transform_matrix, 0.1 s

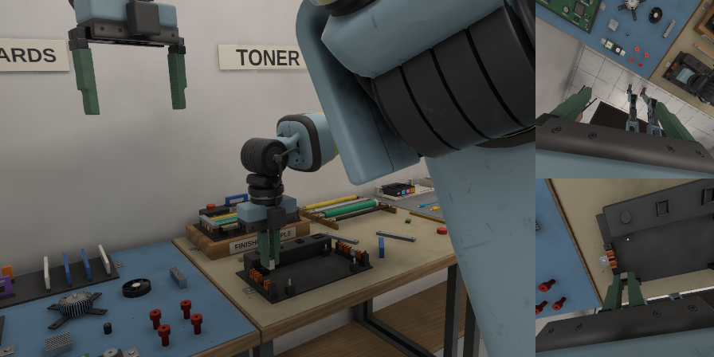R 460 22 68, 0 0 -100, -28 -96 0, 11. L 426 284 387, 0 0 -100, 0 -100 0, 110. Base. Camera -39 533 384, 68 -70 -21, -73 -69 -5
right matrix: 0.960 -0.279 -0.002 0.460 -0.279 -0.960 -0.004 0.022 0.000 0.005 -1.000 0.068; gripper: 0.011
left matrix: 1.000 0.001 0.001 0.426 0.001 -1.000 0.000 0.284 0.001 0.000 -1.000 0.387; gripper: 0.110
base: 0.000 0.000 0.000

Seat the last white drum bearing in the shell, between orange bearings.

right matrix: 0.960 -0.279 0.003 0.464 -0.279 -0.960 -0.001 0.038 0.003 0.000 -1.000 0.060; gripper: 0.000
left matrix: 1.000 0.001 0.001 0.426 0.001 -1.000 0.000 0.284 0.001 0.000 -1.000 0.386
